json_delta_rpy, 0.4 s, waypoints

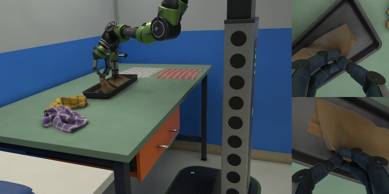R 613 -85 861, 0 0 -100, -57 82 0, 0, tips 0 -4 142, 12 6 144, -12 3 144. L 564 129 909, 10 0 -99, 60 79 7, 0, tips 0 3 145, 12 -9 145, -12 -6 148. Base. Camera -269 1350 1204, 41 -87 -28, -91 -42 -5

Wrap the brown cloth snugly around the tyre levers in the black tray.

{"right": {"position": {"x": -17.7, "y": -11.1, "z": 22.6}, "rotation": {"roll": -0.1, "pitch": -4.6, "yaw": 1.4}, "thumb": {"thumb_x": 0.0, "thumb_y": 6.7, "thumb_z": -3.2}, "index": {"index_x": 0.0, "index_y": -6.2, "index_z": -2.6}, "middle": {"middle_x": 0.0, "middle_y": -4.7, "middle_z": -2.1}}, "left": {"position": {"x": -9.6, "y": -2.6, "z": 3.2}, "rotation": {"roll": -0.1, "pitch": -3.8, "yaw": 1.4}, "thumb": {"thumb_x": 0.0, "thumb_y": -13.8, "thumb_z": -7.4}, "index": {"index_x": 0.0, "index_y": 5.7, "index_z": -2.1}, "middle": {"middle_x": 0.0, "middle_y": 14.8, "middle_z": -6.5}}}
